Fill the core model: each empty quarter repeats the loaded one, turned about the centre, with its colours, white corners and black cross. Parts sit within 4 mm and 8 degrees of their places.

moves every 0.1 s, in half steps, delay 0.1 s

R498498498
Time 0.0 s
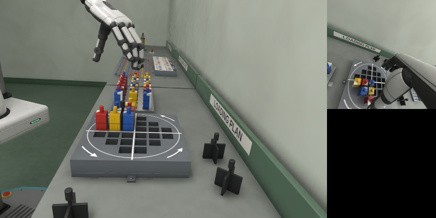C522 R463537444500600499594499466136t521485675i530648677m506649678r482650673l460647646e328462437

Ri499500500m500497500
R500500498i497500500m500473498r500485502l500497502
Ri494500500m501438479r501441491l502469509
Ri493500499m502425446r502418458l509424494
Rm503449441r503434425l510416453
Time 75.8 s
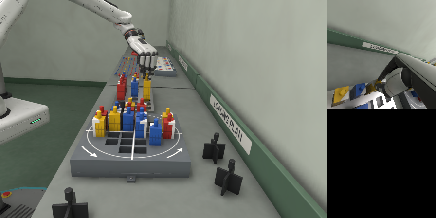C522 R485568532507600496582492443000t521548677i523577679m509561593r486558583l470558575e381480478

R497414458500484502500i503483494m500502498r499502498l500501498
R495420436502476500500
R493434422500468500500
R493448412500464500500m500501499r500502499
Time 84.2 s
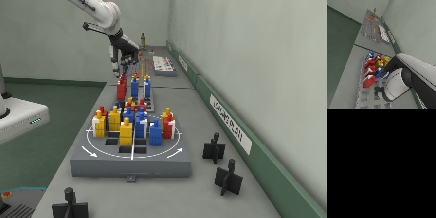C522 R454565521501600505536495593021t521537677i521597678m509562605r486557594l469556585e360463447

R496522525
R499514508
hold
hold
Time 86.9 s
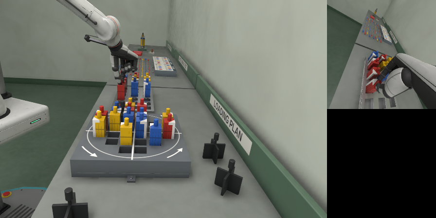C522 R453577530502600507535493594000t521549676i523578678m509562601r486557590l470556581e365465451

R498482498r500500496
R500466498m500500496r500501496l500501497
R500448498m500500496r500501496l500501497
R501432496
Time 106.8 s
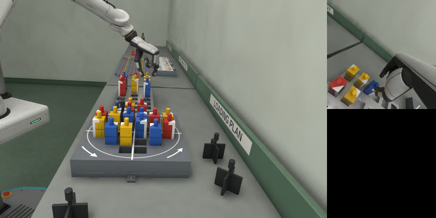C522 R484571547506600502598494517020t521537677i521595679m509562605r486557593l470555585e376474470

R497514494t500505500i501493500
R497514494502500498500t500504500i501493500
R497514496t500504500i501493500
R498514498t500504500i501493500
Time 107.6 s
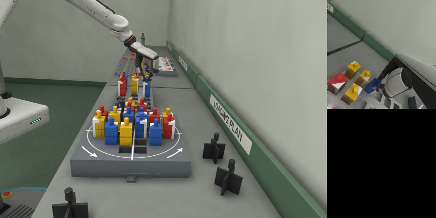C522 R484576547507600503598492517002t522548677i523579680m509562605r486557593l470555585e377474470

Rt501515495i502484493m500499495r500500496l501500496
Rt502518494i503484493r500500496l501501496
Rt502516495m500500495r500500496l501501496
Rm500500495r500500496
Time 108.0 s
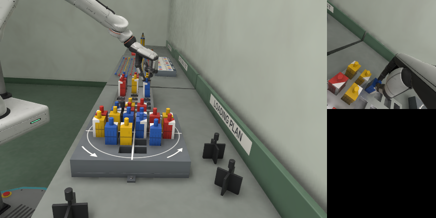C522 R484577547507600503598493517000t521549676i523578679m509561601r486557590l470556581e377474470

Rm500500496r500501496l500501497
Rm500500496r500501496l500501497
R500498498m500500496r500501496l500501497
Rm500500496r499501496l500501497
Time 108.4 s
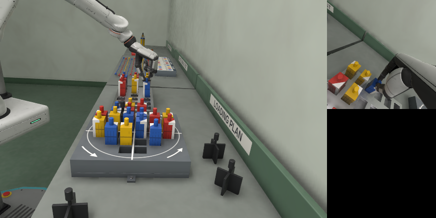C522 R484577547507600503598493517000t521549676i523578679m509562596r486557585l470557577e377474470

Rm500501496l500501497
R500498498r499502498
hold
Rm500501499r500502499
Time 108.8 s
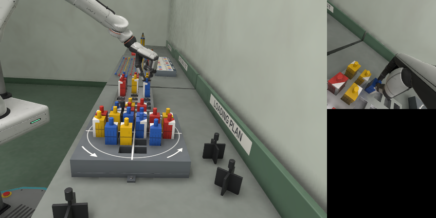C522 R484577546507600503598493517000t521549676i523578679m509563590r486559580l469559573e377474470

R498488498
R498474498
R500452498
R500434498
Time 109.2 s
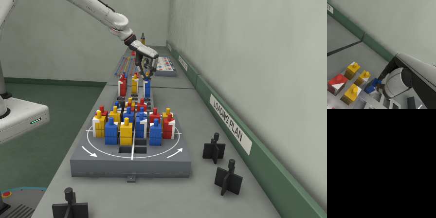C522 R484574546507600503598493517001t521549676i523578679m509564589r486560580l469559572e377474470

R498418488
R495408472
R495408450
R496418430
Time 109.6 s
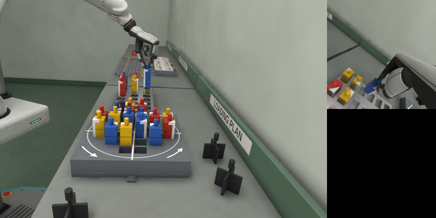C522 R484556542508600503598492517001t521549676i523578679m509564589r486560580l469559572e372470465

R494432416
R494442406
R493450400
R492460398
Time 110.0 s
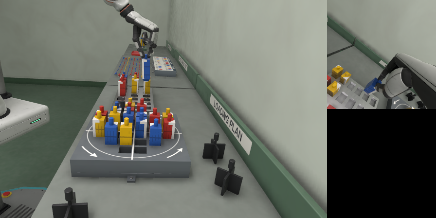C522 R483543526508600503598492517001t521549676i523578679m509564589r486560580l469559572e363465454

R492466396
R492472394
R493478392
R493482390
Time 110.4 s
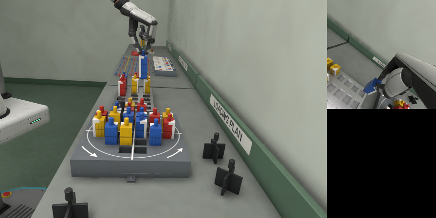C522 R481535501508600503598492517001t521549676i523578679m509564589r486560580l469559572e353462444

R493486390
R491490390
R491494390
R493498390
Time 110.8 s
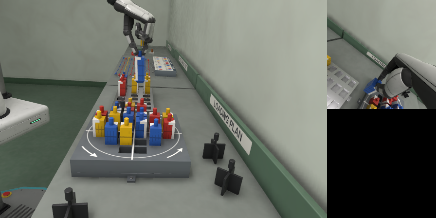C522 R479533477508600503598492517001t521549676i523578679m509564589r486560580l469559572e344461439

R493498390
R493498390
R491498392
R491500392
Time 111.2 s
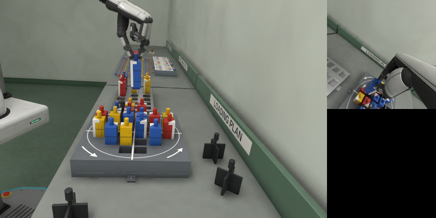C522 R478532453508600503598492517001t521549676i523578679m509564589r486560580l469559572e339461439

R491502392
R493506392
R494522408
R495544436
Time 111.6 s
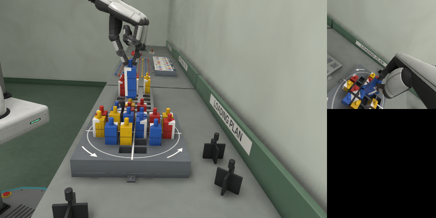C522 R476534429508600503598492517001t521549676i523578679m509564589r486560580l469559572e339461440

R496556464496502503500
R497546484
R497528494
R498510498
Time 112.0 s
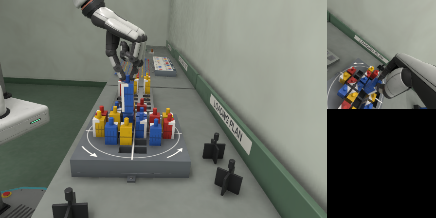C522 R476544422506600502598494516001t521549676i523578679m509564589r486560580l469559572e343461439

hold
hold
R502512498499500504500
R506530497499498506500
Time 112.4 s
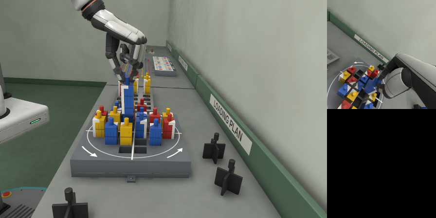C522 R476545422506600501598494516001t521549676i523578679m509564589r486560580l469559572e343461439

R506548499
R500556500500500502500
R496556499
R498552498
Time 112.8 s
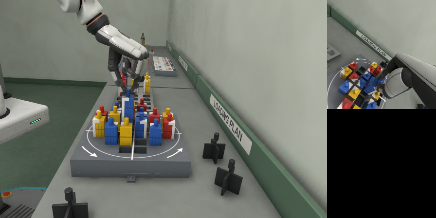C522 R476556422502600501599497517001t521549676i523578679m509564589r486560580l469559572e348461437

R498538498
R496528501
R498524500
R498526500
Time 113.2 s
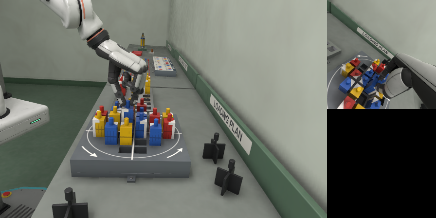C522 R476565422503600501599497517001t521549676i523578679m509564589r486560580l469559572e351461436

R498530498
R498532498
R498530498
R498524500
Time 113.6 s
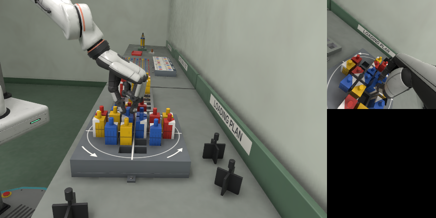C522 R476572422502600501599497517001t521549676i523578679m509564589r486560580l469559572e354462436

R498512500
hold
hold
hold
Rt501507498i501491497
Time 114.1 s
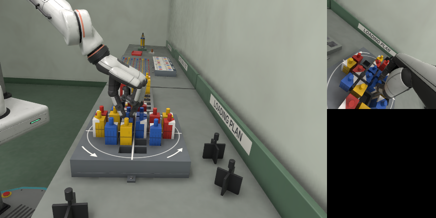C522 R476575422503600501599497517001t521549676i523578679m509564589r486560580l469559572e356462435

R498496498t500499500i500499500
Ri500501500
R500494500t500499500i500502500
R498480502t500499500i500502500
R497466507t500498500i500503500
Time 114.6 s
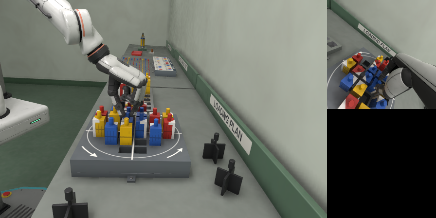C522 R476574422503600501599497517004t521546676i523580679m509564589r486560580l469559572e355462435

R491460530t500492500i498512499m500498504r500500504l500500503
R486464557t500487500i498516499m500496506r500498505l500498504
R480476585t501491500m500499510r500496506l501497508
R476490597t501497500i500505500m500500506r500498508l501499505
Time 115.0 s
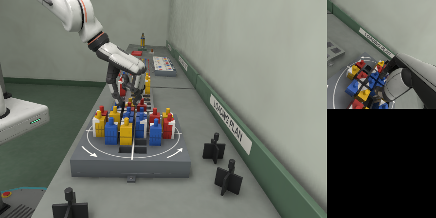C522 R475566431503600501599497517020t521536676i521594678m510561594r486559584l469557576e349461437

R475500604t500502500m499500504l500500504
R475500604502500498500m499500503r500501505l500500502
R475498604m500500503r500500503l500500502
R475498604m500500503l501500502
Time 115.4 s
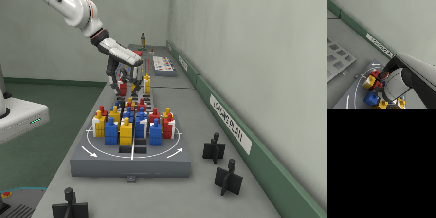C522 R470566454504600500599496517021t521536676i522597678m509561601r486557592l469556582e342461439

R477498603m500500503r500500501
R475500604502500500500m500501503l501499501
R475500604l500499501
R475500604l500499501
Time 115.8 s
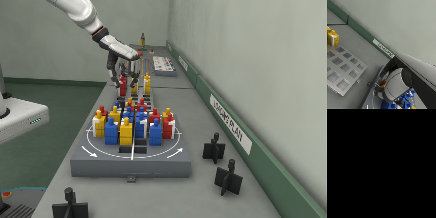C522 R465566477505600500598495517021t521537676i522597678m509561604r486557594l470556584e340461438

R477500601504500499500
R477498601
R475500602502498500500
R477500601
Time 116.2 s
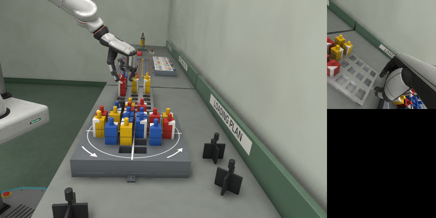C522 R460566500505600501598495517021t521537676i522596678m509561605r486557594l469555584e344461439

R477500601502500500500
R477498601
R475498602
R477500599
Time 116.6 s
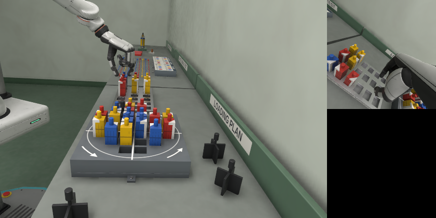C522 R456566523506600501598494517021t521537676i522596678m509561605r486557594l469555584e350462446

R480506587502498498500
R484512572
R488518547
R493518528
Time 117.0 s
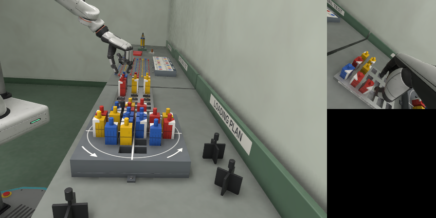C522 R452567540507600501598493517021t521537676i522596678m509561605r486557594l469555584e356464455

R496512511
R500502500
R501500496502500500500
hold
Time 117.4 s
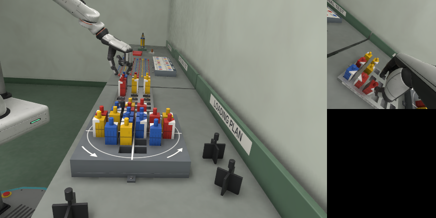C522 R451570544507600501598493517021t521537676i522596678m509561605r486557594l469555584e358464458

R500498498
Rt500502500i499498500
R498504498t500504500i499495500
R498512500i500495500
R498516500t500504500i501494500
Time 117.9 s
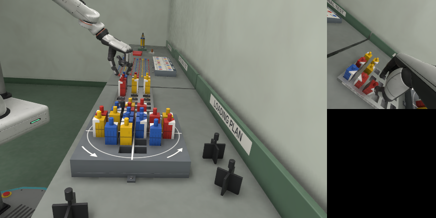C522 R451571544507600502598493517017t521539676i521593678m509561605r486557594l469555584e358464458

R498516498502500502500t500503500i501495500
R499516496t500503500i500495500
R500516498t500503500i500495500
R500512500t500503500i500495500
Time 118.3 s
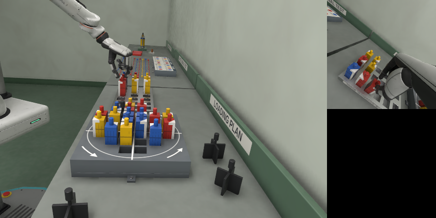C522 R451575544506600503598493517010t522543676i522587678m509561605r486557594l469555584e359465459

R500508498t500504500i501494500
Rt500504500i501494500
R498500498t500504500i501494500
Rt500504500i500498500
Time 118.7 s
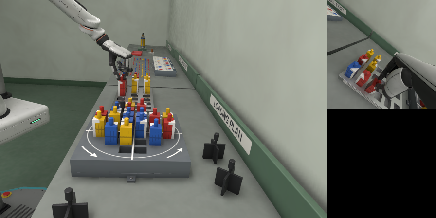C522 R451577544506600503598493517002t522547677i523581679m509562605r486557594l469555584e359465460

Rt500504499i501494498r500500499l501500499
Rt501510497i502488496m500500496r500500496l501501497
Rt501515495i503483494l501501496
R500496498m500500495r500500496l501501496
R500484498t501516495i502483494m500500495r500500496l501501496
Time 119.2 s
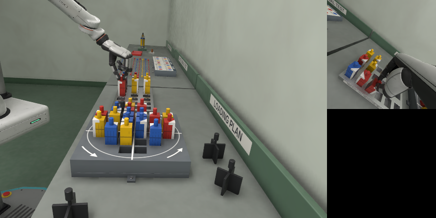C522 R451577545506600503598493517000t522549676i523579678m509562602r486557590l470556581e359465460

R500466498r500500496
R500444498m500500496r500501496l500501497
R499428496m500500496r500501496l500501497
R503416481
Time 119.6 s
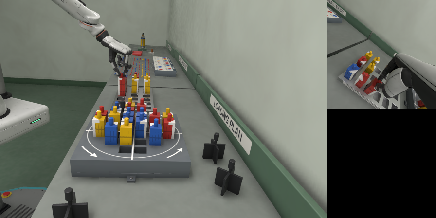C522 R451570545507600503598493517000t521549676i523578678m509562596r486557585l470557577e357464458

R508410462m500500496r499501496l500501497
R510416441
R513428425m500501497r499502498
R517440412
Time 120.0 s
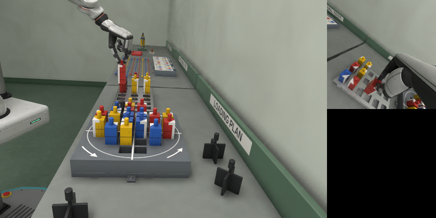C522 R452552537507600503598493517000t521549676i523578678m509562592r486559581l469559573e351462449

R518452406t502516495m500502498r500502499l500501499
R518460404
R519466399
R519472397
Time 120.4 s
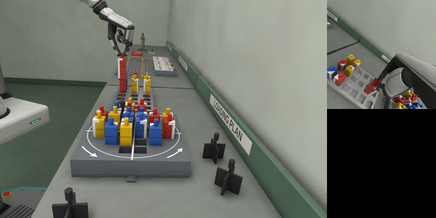C522 R456542520506600503598493517001t522549676i523578678m509564589r486560580l469560572e342461439

R518478395
R520484393
R520488395498502498500
R518492393
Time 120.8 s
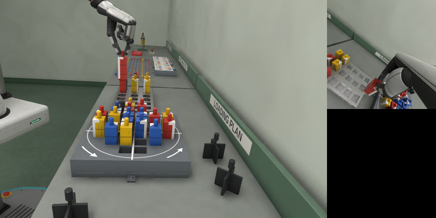C522 R460536494506600503598493517001t522549676i523578678m509565589r486561580l469560572e333461434

R518494393
R520496393
R520500395
R520500393
